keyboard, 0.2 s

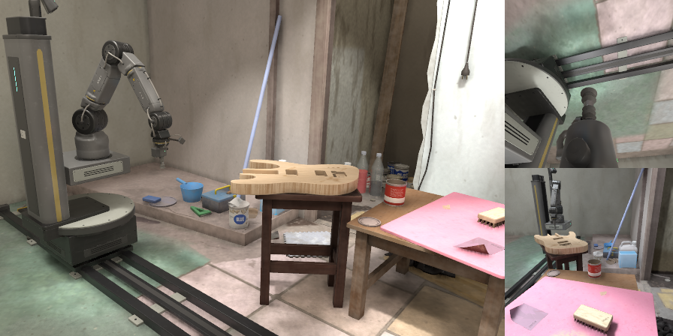R -367 472 1639, 0 100 0, 75 0 -66, 40. Base. Camera 962, 1 27 96, 100 -2 0

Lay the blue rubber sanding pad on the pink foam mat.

> f17
